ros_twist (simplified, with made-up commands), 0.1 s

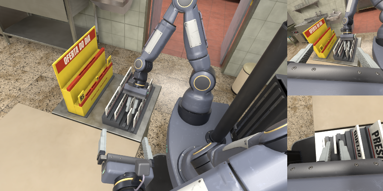R 368 -91 107, 14 58 -80, 97 -23 0, 20. L 336 210 367, 25 -95 -19, -92 -16 -37, 110. Base. Camera 287 468 829, 3 -68 -73, -99 -13 8

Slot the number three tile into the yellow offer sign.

right_twist: {linear: {x: 0.003, y: -0.002, z: -0.006}, angular: {x: 0.00, y: 0.00, z: 0.00}}
right_gripper: {position: 0.000}
left_twist: {linear: {x: -0.003, y: 0.000, z: 0.001}, angular: {x: 0.00, y: 0.00, z: 0.00}}
left_gripper: {position: 0.110}
cmd_vel: {linear: {x: 0.000, y: 0.000}, angular: {z: 0.00}}
